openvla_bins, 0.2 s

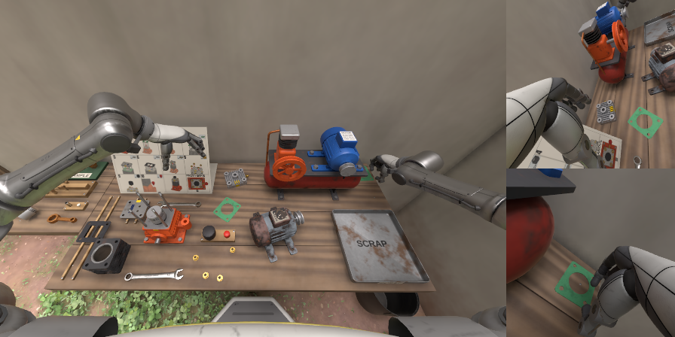R 560 27 850, 0 62 78, -4 -78 62, 20, tips 16 26 122, 17 76 124, 6 47 80, -11 44 71. L -225 -27 602, 0 66 75, -80 45 -40, 104, tips 9 10 133, 25 -112 135, 7 -113 135, -11 -113 131. Base. Head 0 49. Camera 715, 0 -66 -75

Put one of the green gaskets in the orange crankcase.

121 130 142 128 128 128 48 128 128 128 128 128 128 128 128 128 128 128 128 128 128 128 128 128 128 255 128 128 128 128 128 128 128 128 128 128 128 128 128 128 128 128 128
